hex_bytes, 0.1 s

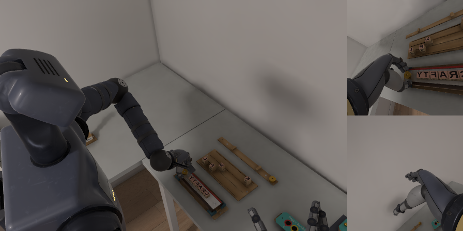R 146 573 332, 9 -3 100, 98 -20 -9, 96, tips 15 -12 123, 21 106 124, 4 106 125, -13 107 122, -28 104 102. L -78 1014 787, 2 100 5, -43 5 -90, 31, tips 15 -24 124, 23 -70 125, 6 -70 125, -10 -40 65, -22 -40 58. Camera 1878, -8 67 74, 99 12 0

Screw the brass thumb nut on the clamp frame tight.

800800800800800800000800800800800800800800800800800800800800800800800800800800800800B9F7FE7CC8007FF83480080083280080080080080180E803
